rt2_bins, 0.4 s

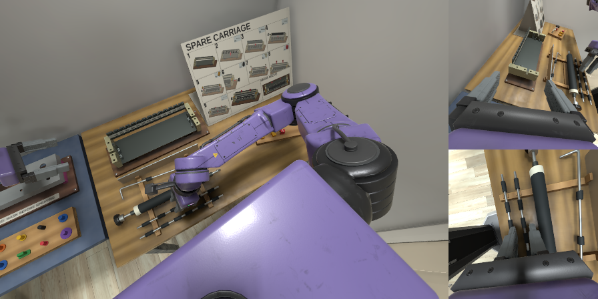R 297 3 866, 5 38 -92, 99 -14 0, 26. L 594 210 972, 5 -87 -50, -100 -6 0, 94. Base. Head -36 63. Camera 102 -37 1499, 37 -27 -89, -59 -81 0

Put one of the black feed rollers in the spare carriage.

0 128 128 123 128 128 128 183 128 128 128 128 128 128 0 128 128 128 128 128
